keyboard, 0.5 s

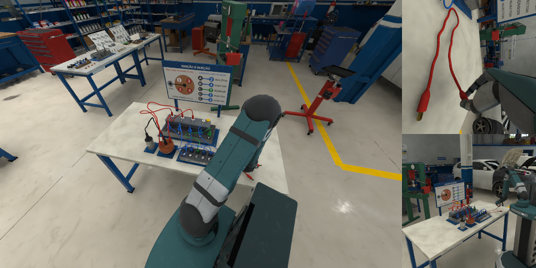R 339 756 476, 61 79 -4, 6 0 100, 3, tips 15 35 124, 16 60 125, 7 45 63. Base. Head -57 46. Camera 1627, 0 71 70, 100 0 0

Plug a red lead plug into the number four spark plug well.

> x2
